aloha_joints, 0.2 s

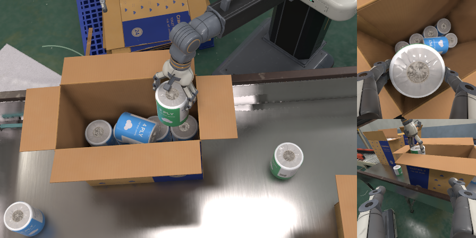R joints 32 96 192 67 -103 3, 644 -282 467, 31 86 -40, 93 -36 -4, 126, tips 0 -75 146, 12 74 147, -12 74 147. L joints -8 103 273 -1 -86 111, 791 74 422, 29 -2 -96, 22 -97 9, 98, tips 0 61 146, 12 -54 147, -12 -55 147. Torso joints 708. Camera 1153 542 1580, -25 -32 -91, -67 73 -7
[-0.134, 1.803, 0.273, -0.017, -1.508, 1.936, 0.78, 0.000, 0.061, 0.146, 0.012, -0.054, 0.147, -0.012, -0.055, 0.147, 0.557, 1.683, 0.192, 1.173, -1.806, 0.057, 1.00, 0.000, -0.075, 0.146, 0.012, 0.074, 0.147, -0.012, 0.074, 0.147, 0.708]

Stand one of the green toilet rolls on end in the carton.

[-0.133, 1.750, 0.274, -0.017, -1.482, 1.944, 0.66, 0.000, 0.040, 0.147, 0.012, -0.033, 0.147, -0.012, -0.035, 0.147, 0.557, 1.683, 0.192, 1.173, -1.806, 0.057, 1.00, 0.000, -0.075, 0.146, 0.012, 0.074, 0.147, -0.012, 0.074, 0.147, 0.708]
